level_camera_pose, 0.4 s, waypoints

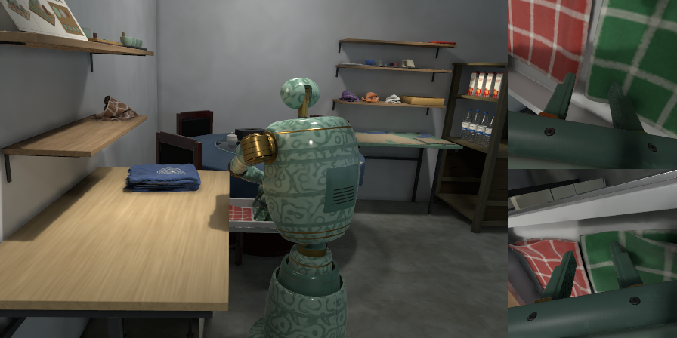R 63 751 2016, -51 86 -2, 86 51 4, 43. L 68 750 1814, -50 87 -2, 86 50 5, 43. Base. Camera 1397, 1 26 97, 100 -5 0
R516688754449586498586551504043 L517688703450587498586550505043 B500500500

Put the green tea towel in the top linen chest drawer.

R518688754449586498586551504046 L519688703450587498586550505046
